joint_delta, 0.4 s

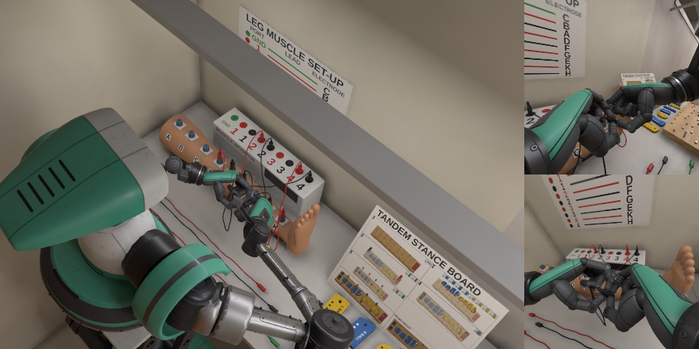R joints 65 56 -100 127 8 -35 125, 379 -1 1031, -1 71 -70, 100 0 -1, 1, tips 18 34 106, 19 55 108, 6 45 62, -10 42 56, -22 42 51. L joints -11 12 -11 117 68 -50 -11, 380 -1 1037, -2 -81 -59, -88 29 -37, 1, tips 18 -34 106, 19 -56 108, 6 -44 73, -10 -40 65, -21 -39 59. Torso joints 417. Base. Camera -258 -614 2420, 44 38 -81, 71 -70 6

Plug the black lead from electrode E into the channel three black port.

R503501500502505499497499t500499500i500501500m500500500r500499501l501500500 L501500500501499499502499t501491496i502509496m500500495r500500496l501499496 B500500500
